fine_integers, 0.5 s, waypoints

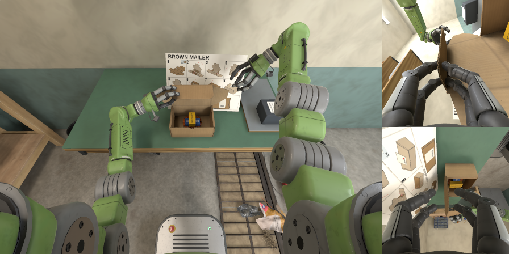R 680 -211 228, -4 64 -77, -100 -5 1, 36, tips 18 -26 146, 18 26 146, -18 26 146, -18 -26 146. L 624 68 219, 40 -90 14, 34 0 -94, 0, tips 18 -1 144, 18 -15 146, -18 -8 146, -18 7 145. Base. Head 0 54. Camera 106 -1 682, 58 0 -81, 0 -100 0
68019,-21084,22838,-18723,17788,6923,3571,1823,-2588,14632,1842,2583,14640,-1842,2577,14618,-1842,-2579,14644,62411,6781,21859,-894,17585,-18996,0,1846,-90,14383,1842,-1522,14627,-1842,-770,14620,-1842,668,14501,0,0,0,-12,9480

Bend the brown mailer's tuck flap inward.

68054,-21060,22831,-18728,17794,6928,3616,1823,-2588,14610,1842,2609,14622,-1842,2612,14626,-1842,-2605,14625,62285,6786,23282,-4485,19830,-19755,37,1846,24,14392,1842,-1628,14632,-1842,-888,14626,-1842,888,14527,34,-5,0,-18,9481
